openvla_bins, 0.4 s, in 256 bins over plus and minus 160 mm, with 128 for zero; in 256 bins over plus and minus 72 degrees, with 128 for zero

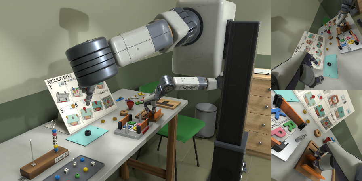R 89 124 1395, 12 86 50, -88 -15 46, 3, tips 15 38 125, 24 55 126, 6 55 126, -10 41 66, -22 39 60. L -199 38 1022, -17 91 39, 3 40 -92, 27, tips 16 -18 124, 15 -76 126, 6 -43 74, -9 -40 66, -21 -39 60. Base. Camera 574, 1 -95 -30

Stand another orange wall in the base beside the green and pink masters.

128 122 126 128 128 128 1 129 132 125 128 127 127 128 128 127 128 128 126 128 129 127 128 128 128 128 128 128 72 128 128 128 128 128 128 128 128 128 128 128 128 128 128 128 128 128 128
